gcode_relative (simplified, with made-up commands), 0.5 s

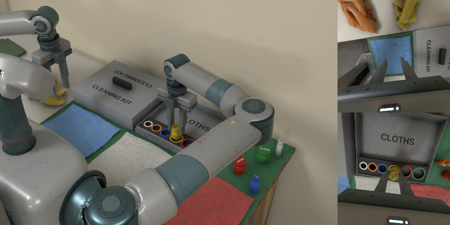R 614 -22 71, 0 0 -100, 1 -100 0, 34. L 441 352 188, 0 -1 -100, 100 0 0, 49. Base. Camera -268 -618 1048, 62 44 -65, 58 -81 0

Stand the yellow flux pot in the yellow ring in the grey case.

T1 G91 G1 X1.3 Y0.6 Z-9.2 A0.0 B0.0 C0.0 S27.8
